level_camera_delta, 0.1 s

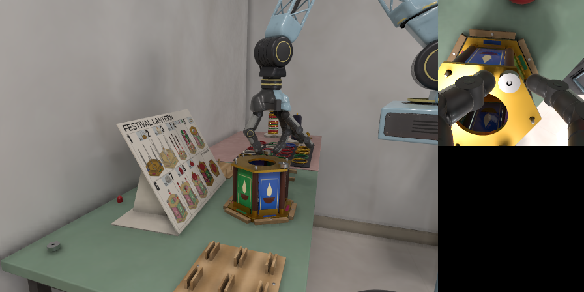R 150 190 849, -1 100 4, 98 0 19, 34, tips 0 -30 176, 30 125 157, 0 28 178, -30 124 158. Camera 357, 0 21 98, 100 0 0

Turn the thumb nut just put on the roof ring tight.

R500500500496500499500t500500500i500500500m500499500r500500500
